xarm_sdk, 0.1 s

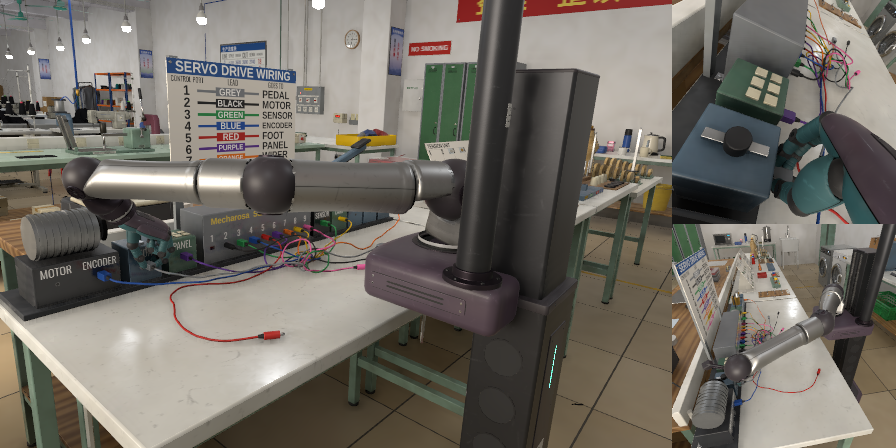R 579 346 61, 21 -6 -98, -18 -98 2, 10, tips 12 35 124, 22 58 125, 7 61 125, -10 43 56, -22 42 51. Base. Camera -340 811 403, 63 -74 -25, -75 -66 4
arm.set_servo_cartesian([578.9, 345.7, 61.2, 179.0, -12.6, -10.4])
arm.set_gripper_position(85)
arm.move_thumb(11.7, 35.0, 123.7)
arm.move_index(22.3, 58.4, 124.9)
arm.move_middle(6.9, 60.9, 124.5)
arm.move_ring(-10.0, 42.7, 56.0)
arm.move_little(-21.7, 41.6, 51.0)
base.move(0.0, 0.0, 0.0)

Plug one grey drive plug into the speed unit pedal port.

arm.set_servo_cartesian([588.3, 343.6, 60.1, 179.1, -12.8, -11.7])
arm.set_gripper_position(0)
arm.move_thumb(22.8, 65.5, 110.2)
arm.move_index(20.3, 41.9, 118.0)
arm.move_middle(5.5, 44.9, 116.4)
arm.move_ring(-10.2, 42.9, 55.8)
arm.move_little(-21.3, 41.6, 51.0)
